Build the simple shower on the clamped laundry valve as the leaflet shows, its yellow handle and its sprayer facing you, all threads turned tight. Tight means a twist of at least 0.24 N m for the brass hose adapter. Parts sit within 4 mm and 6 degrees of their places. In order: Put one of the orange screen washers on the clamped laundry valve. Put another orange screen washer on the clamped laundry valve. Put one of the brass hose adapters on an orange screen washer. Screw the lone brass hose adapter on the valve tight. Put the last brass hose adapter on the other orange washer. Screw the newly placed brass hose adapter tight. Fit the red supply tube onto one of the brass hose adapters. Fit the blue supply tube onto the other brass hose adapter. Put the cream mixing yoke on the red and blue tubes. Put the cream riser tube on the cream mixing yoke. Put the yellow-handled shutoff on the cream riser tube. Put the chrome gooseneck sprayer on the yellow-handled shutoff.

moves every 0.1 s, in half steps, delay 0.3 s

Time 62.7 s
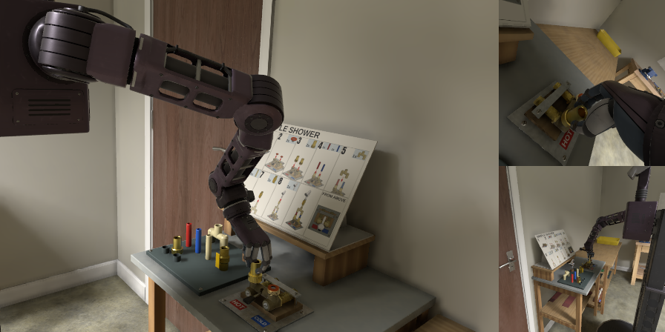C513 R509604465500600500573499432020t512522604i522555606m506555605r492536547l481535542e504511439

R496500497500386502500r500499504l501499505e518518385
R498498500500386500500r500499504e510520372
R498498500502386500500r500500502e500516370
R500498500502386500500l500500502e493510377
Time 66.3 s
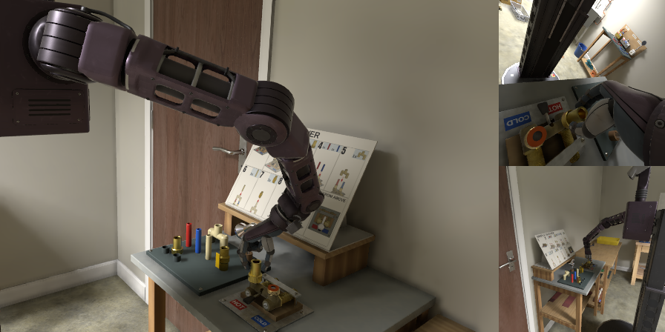C513 R509603465500600500404500527023t513520604i520555606m506557605r492534555l482533550e506513423

Rt500506498i499494498m500497498r500500499
Rt501513497i499491497m499495497r500500497l500500498
Rl501500498
R500500500500526500500m500495498
R500500500500564500500r500500498l501500498
R500500500500596500500t502512497m500494498r500500498
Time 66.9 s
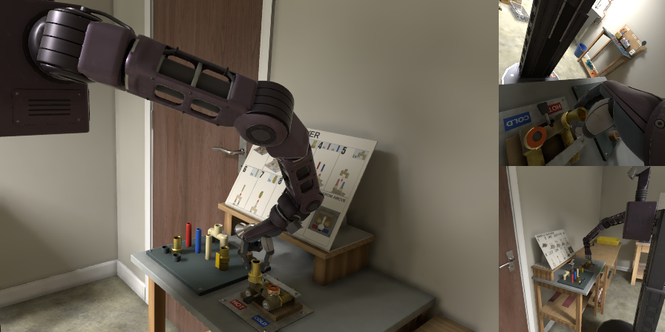C513 R509604465500600500404500527018t513522604i520552606m505553605r492534554l482533549e506513423

R500500500500606498500t503513496i498491497r500500498l500500498
R500500500502610498500t504515496i498490497m499492497r500500498l500500498
R498500500502610498500t504516495i497489496r500500498
R498498500502610500500r500500498l500500498
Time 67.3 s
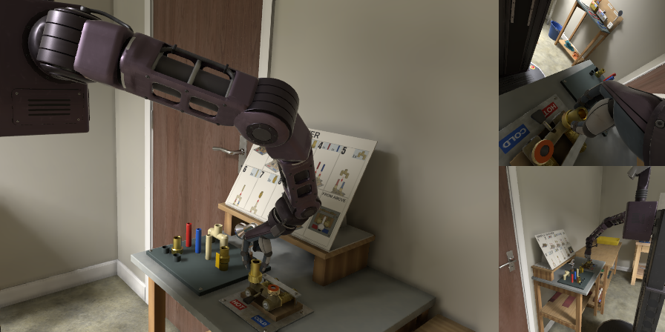C513 R509604465500600499425501566017t511523604i521552606m506553605r492534551l483533547e507512415

R498498500502608500500r500501498
R500498500502608500500l500501499e501492492
R498500500500608500500e493522481
R498500498498608500500e483550467
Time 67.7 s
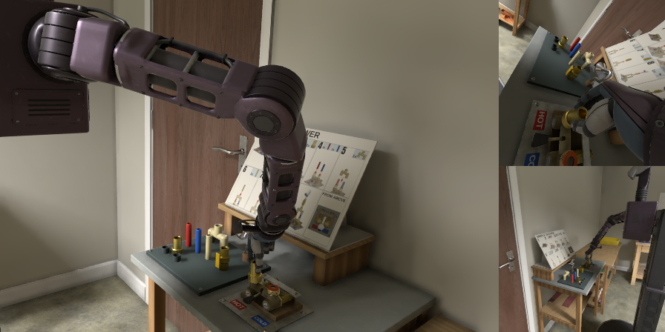C513 R509604465500600500489500599017t512523604i520552606m505553605r492534549l482533545e507507404

R497500495498608500500t504517495r499501499l500501499
R497500495498608498500
R496500497500608498500
R496500499500602498500e492540551
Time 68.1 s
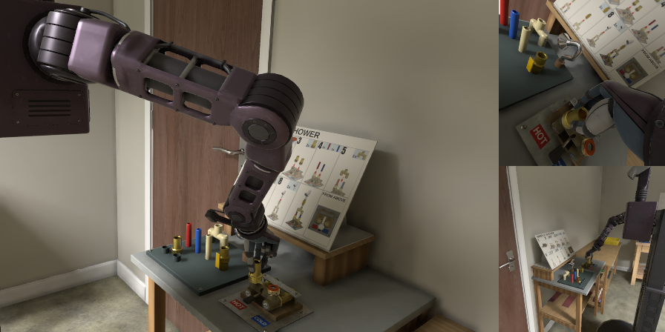C513 R509604466500600500558500581017t512523604i520552605m505552605r492535548l482534544e506510401

R496500499500592498500
R494500501500584500500e502506579
R494502501500586500500e512462619
R496500501498592498500t501515496i498486496r500501500e511440641
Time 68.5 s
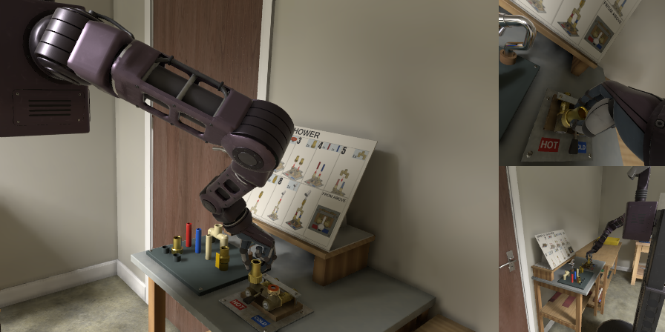C513 R509604465500600500597500524017t513524604i520553606m505553605r491535547l482535543e504520405

R498498502498600498500e496450629
R498498502498604498500e488470593
R496498501500580498500e487486559
R496498501500542500500
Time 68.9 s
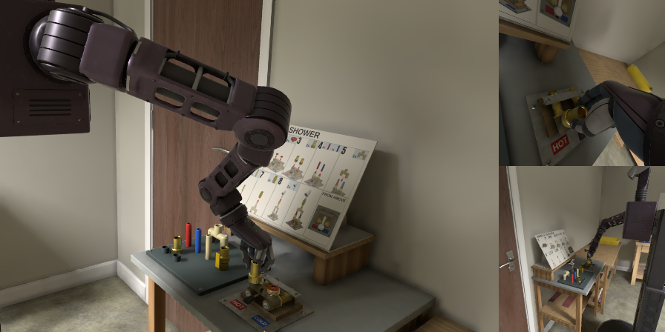C513 R509604465500600500594500465016t514524604i520554606m505553605r491536547l482535543e506516425

hold
hold
R497500504500498498500t501515495i498489496m500494497
R499500504500494498500t500507498i499495498m500497499
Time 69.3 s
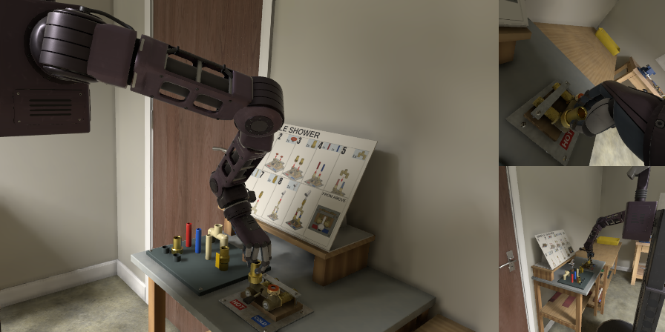C513 R509604465500600499569500428017t513523604i521553606m505552605r491536547l482535543e504512438

R499498506502480500500t500499500i500501500m500501500
R499498506502462500500t500497500i500503500m500503500
R499498504502434500500t500495500i500504500m500504500e509478491
R497500504500412500500t500489500i500513499m500512500r500500501l500499502e513488466
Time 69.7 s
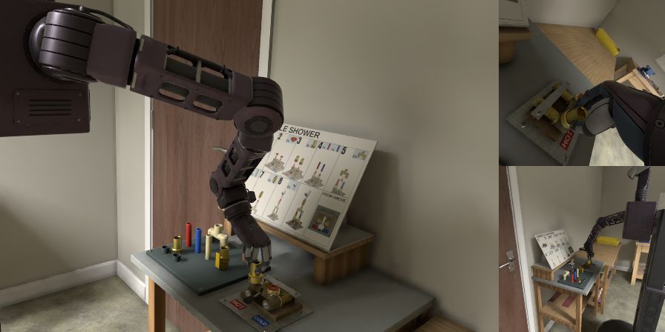C513 R509604465500600499571499429017t513523604i521553606m505552605r491536547l482535543e504512438

R496500501500400500500t500493500i499511499m500512500r500498505l500499503e518506426
R496502499500398500500i499507499m500508500r500499503e514524395
R498508500500396500500i499501500m500502500r500497504l501499504e508528382
R498514500500396500500r500498503e498530382
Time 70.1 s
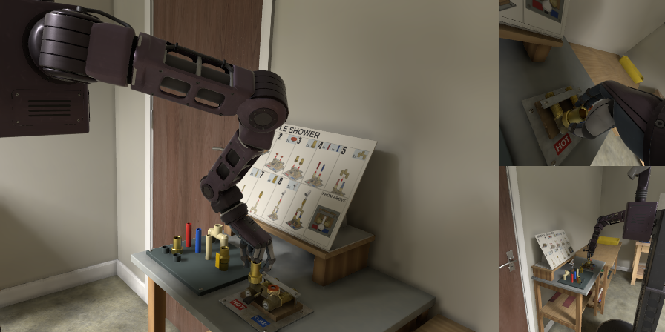C513 R509604466500600499595500469034t513515604i521562606m505561605r491536548l482534544e505509436

R496520499502396500500l501499503e489530385
R498520500502396500500r500500502e487518401
R500518498502396498500e491502430
R500516498502402498500l500500501
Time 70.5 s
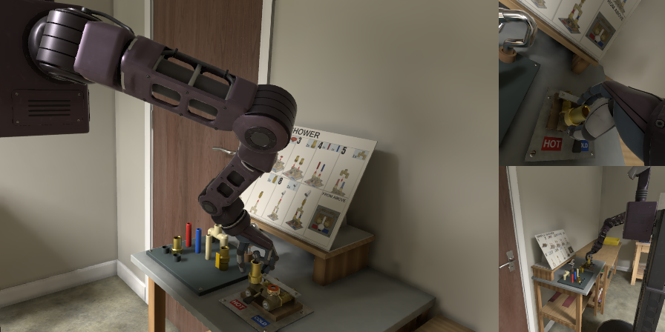C513 R508606466500600499593501537040t513513604i520566605m505566605r492533553l482533548e507515415

R500510498500434500500r500501501
R500504500
hold
hold
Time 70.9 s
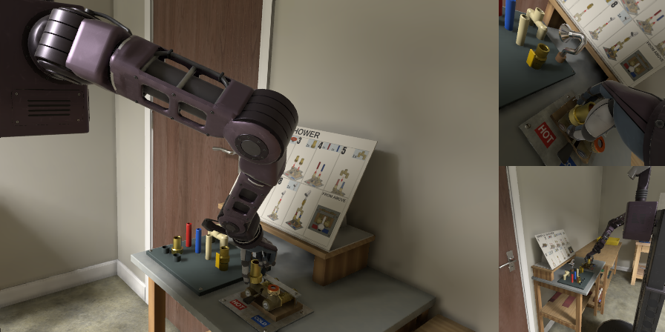C513 R508610465501600500549500587040t513513604i520566605m505566605r492533555l482532550e505516401

hold
R500500500500500500500
R500500502
hold
hold
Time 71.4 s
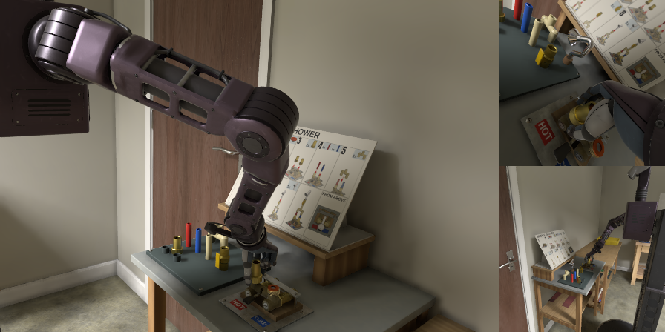C513 R508610465500600500544500590040t513513604i520566605m505566605r492534555l482533550e505515401

hold
Rt499505500i500495500m500495500
hold
Ri500495500m500495500
Rt500504500i500494500m500495500
Ri500495500m500495500
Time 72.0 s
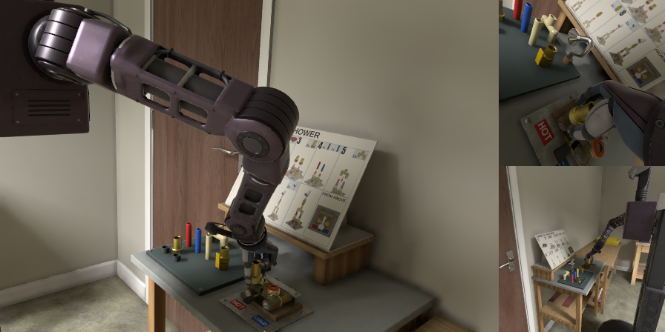C513 R509610465500600500544500590038t513514604i520565605m505565605r492534555l482533550e505515401

Rt500504500i500494500m501500500
Rt501500500i500498499m500499499
Rt501511497i499494498m500493497r500500499l500500499
Rt502522493i498488496m500488495r500500497l500500498
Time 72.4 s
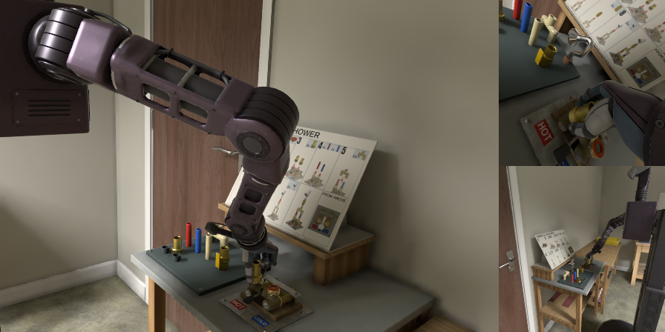C513 R509610465500600500544500590027t512519604i520558606m505559606r492534555l482533550e505515401

Rm500488496l501500498
R498498502500512500500l501501498
R499498504500532500500r500500498l501501498
R499496504500548500500r500500498
R499496504500554498500t502521493r500500498l500500498
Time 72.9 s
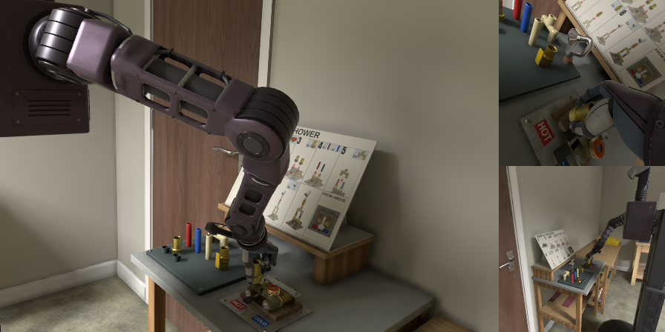C513 R509610465500600500544500590024t513521604i520557605m506558605r492534553l482533548e505515401

R500498502500556498500e494522511
R500498502500556498500t503523492i499489497m499488496r500500498l500500498
R500498502500554500500r500500498
R498498502500546500500t504524492i498489497l500501498
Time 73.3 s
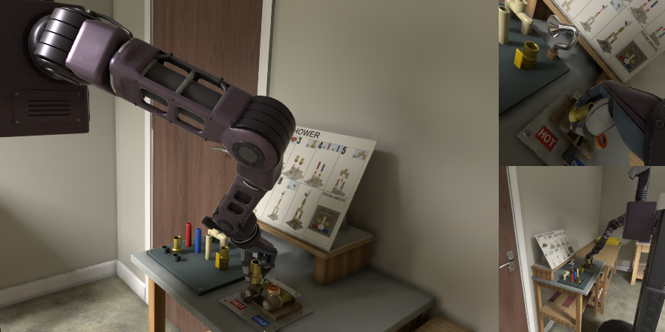C513 R509610466500600499570500571024t512521604i520556605m506558605r492534551l482533546e504518402

R498498502500540500500t504525491i498488496m499487495r500501498
R500498500500538498500t507528490i498487496m499485494e497512520
R500498498500538498500t509529488m500484493l500501499
R500496498500538498500r500501499
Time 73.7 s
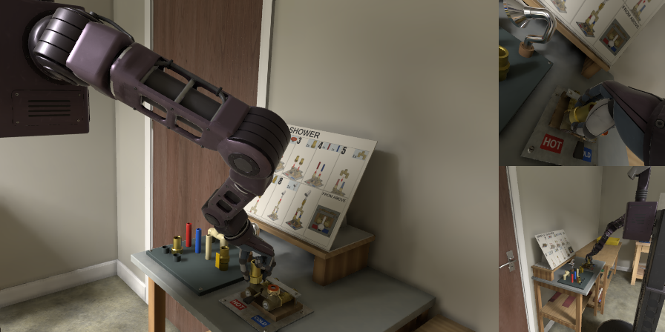C513 R509610466500600500590500544023t509521604i520555605m505558605r492534549l482534544e503523405

R498498498500540500500
R500498498500540500500t512529488i496487495r499501500
R498498498500540500500
R498498498500540500500e499502530
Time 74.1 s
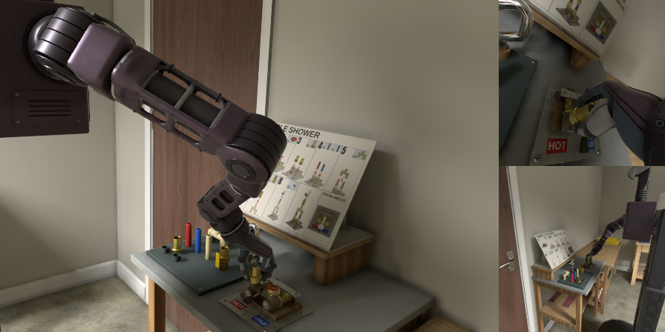C513 R509610466501600500598499520022t507522604i522554605m506558605r492535547l482535543e502526408

R496498497500540500500t515529488r500501500e510480552
R496498497498538500500e516462567
R499498496498540500500t517529488m498483493e514460569
R497496493498540500500e507468562
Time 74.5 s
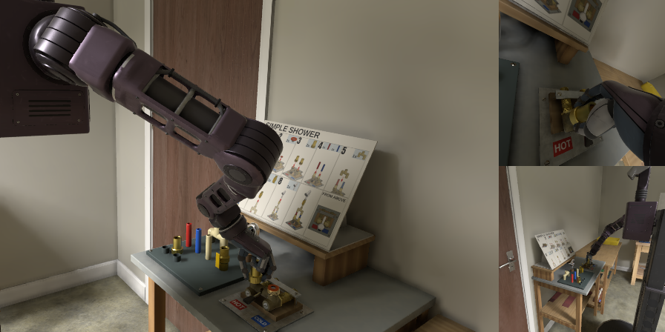C513 R509610466500600501600500494022t506522603i521555605m507559605r491535547l482535543e501528412

R497498491498534500500e503478543
Rt502523491m498481492e501488522
Rt492518492i497485495m498481493
Rt491510496
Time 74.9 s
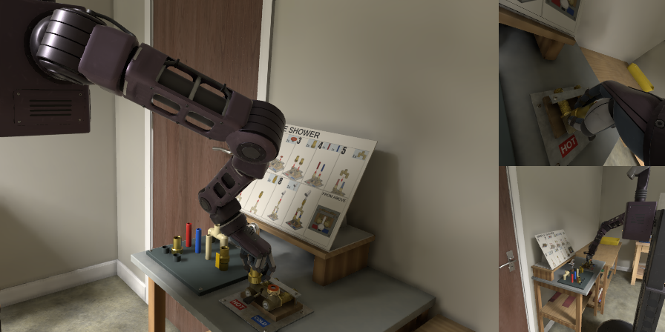C513 R509610467501600501595499469015t522528602i521553605m507559605r491536547l482535543e503522425

hold
R489498494t493507497
R492488499t493500501i498494498m499490496r500500501l500500501
R498476502t491484506i500506501m499501499r500499503l501498505
R494466499t491473507i501514501m499509500r501497506l500499505e511468506
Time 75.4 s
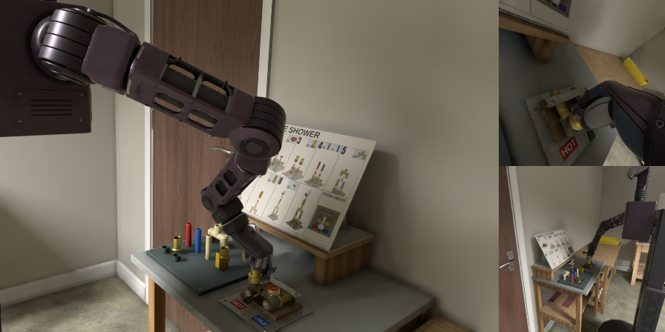C513 R511610467502600501593499464000t526542597i520549604m506555605r491536547l482535543e503520428

R488464496t490472505i501516501m499512500r500498506l501498506e513460510
R489464494t488477502i500510500m500509501e512456512
R492464497t493490500i499504500r500501503e511456510
R494466497t498499500r500500502l500500501e509458509
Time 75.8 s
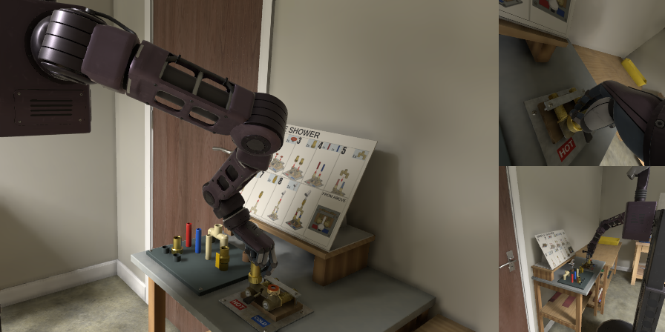C513 R511606467501600500593499464012t522531602i520554605m505556605r491535550l482534546e504517428

R496472499t501503500e505470509
R498482500t501504500
hold
hold
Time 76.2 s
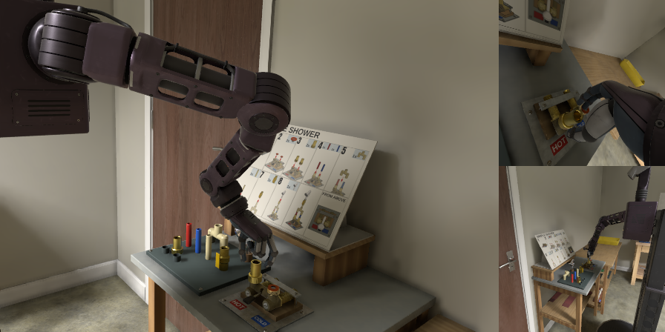C513 R509599465500600500593499464042t511510604i520564605m505565606r492534555l482533550e507509430

hold
R484490514500490500500
R469482528500474500500e499482520
R453484545500454500500e494482536
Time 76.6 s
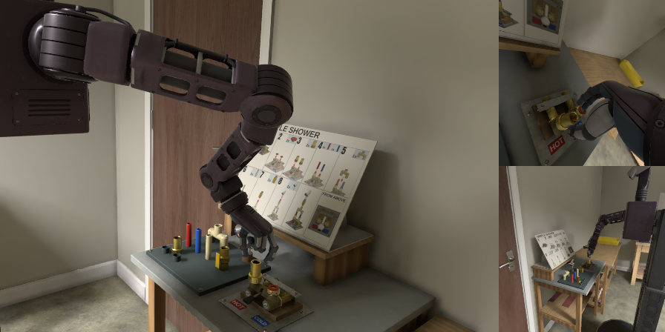C513 R509597465500600500593500464038t512514604i520565605m505565606r492534555l482533550e507507431

R443494556500440500500e489490545
R436504561500432500500e485502544
R436508561500430500500e483502546
R436510559500430500500e485514532
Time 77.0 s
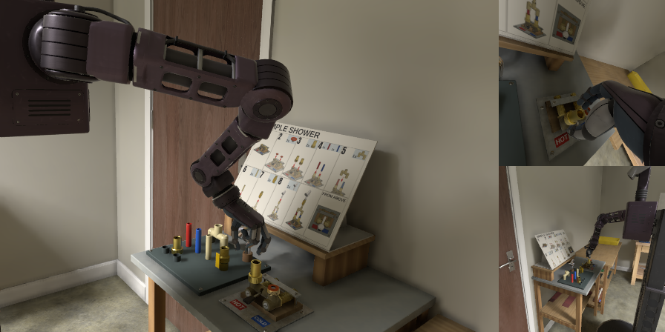C513 R503595472500600500599500485038t512514604i520565605m505565606r492534555l482533550e507505434

R436510559500430500500e489520519
R436510561500430500500e491532503
R436510561500430500500e493536495
R436510561500430502500e494540489
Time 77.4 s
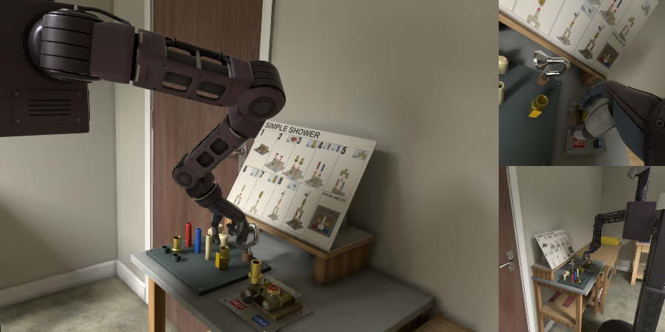C513 R491597484501600499595500532038t512514604i520565605m505565606r492534555l482533550e504505443

R436510561502430502500e494538489
R438510561502430500500e489542492
R438510561502430500500e488534500
R436512561500430500500e484516522
